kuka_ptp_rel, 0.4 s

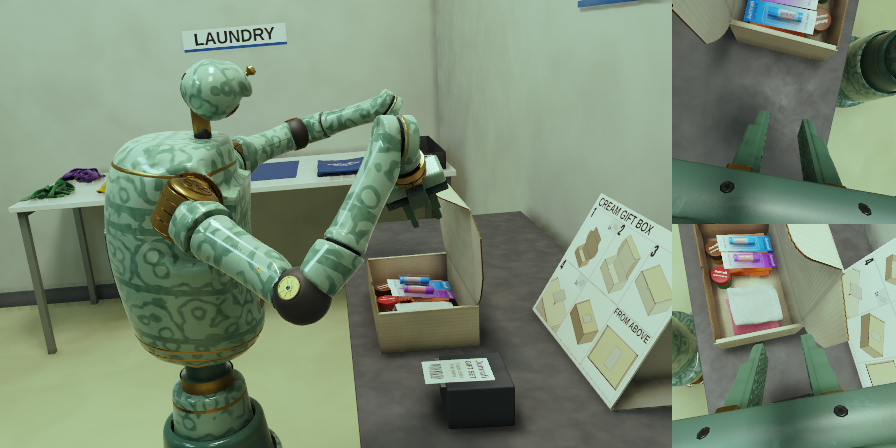R joints 65 43 -17 105 136 -133 3, 503 -242 309, 28 55 -79, 95 -5 31, 34. L joints 103 62 -82 89 150 -114 -21, 495 319 253, -1 -37 -93, -100 0 1, 30. Torso joints 335. Base. Camera 347 -1405 638, -1 96 -27, 100 -1 -8

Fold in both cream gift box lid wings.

R: PTP_REL {A1 7.55, A2 -3.67, A3 -6.19, A4 -24.36, A5 7.04, A6 -6.83, A7 -5.46}
L: PTP_REL {A1 -1.65, A2 -9.40, A3 2.44, A4 -16.86, A5 4.70, A6 0.79, A7 -6.83}
